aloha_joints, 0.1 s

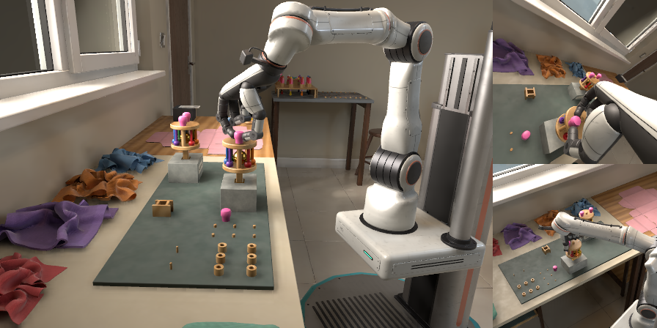R joints -22 -2 95 -68 101 54, 547 56 188, -1 -1 -100, 50 -87 0, 13, tips 24 41 154, 25 88 157, 9 64 89, -15 61 79, -31 60 72. Torso joints 244. Base. Camera 745 937 410, -23 -93 -30, -97 23 1
[-0.381, -0.041, 1.657, -1.188, 1.762, 0.934, 0.10, 0.024, 0.041, 0.154, 0.025, 0.088, 0.157, 0.009, 0.064, 0.089, -0.015, 0.061, 0.079, -0.031, 0.060, 0.072, 0.244, 0.000, 0.000, 0.000]

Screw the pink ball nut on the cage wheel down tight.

[-0.305, -0.175, 1.789, -0.946, 1.396, 0.661, 0.14, 0.024, 0.038, 0.154, 0.024, 0.094, 0.157, 0.009, 0.062, 0.099, -0.015, 0.058, 0.088, -0.030, 0.057, 0.080, 0.244, 0.000, 0.000, 0.000]
